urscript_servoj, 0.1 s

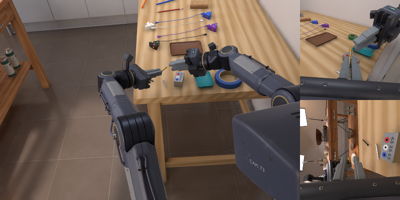R joints -20 47 -16 57 64 49 173, 706 32 116, 48 81 -34, 0 -39 -92, 16. L joints -14 49 -38 56 85 76 81, 699 97 103, 41 -87 -28, -90 -43 0, 3. Torso joints 274. Camera -125 199 761, 72 -5 -70, -15 -98 -9
servoj([-0.3445, 0.8247, -0.2821, 0.9975, 1.1173, 0.8465, 3.0118]) # right
rq_move(219) # right
servoj([-0.2440, 0.8616, -0.6702, 0.9699, 1.4878, 1.3220, 1.4074]) # left
rq_move(249) # left
set_torso([0.274])

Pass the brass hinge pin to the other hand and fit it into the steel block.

servoj([-0.3947, 0.8675, -0.3758, 0.9608, 1.1951, 0.8703, 3.0072]) # right
servoj([-0.2444, 0.8608, -0.6705, 0.9681, 1.4871, 1.3229, 1.4104]) # left
rq_move(254) # left
set_torso([0.273])
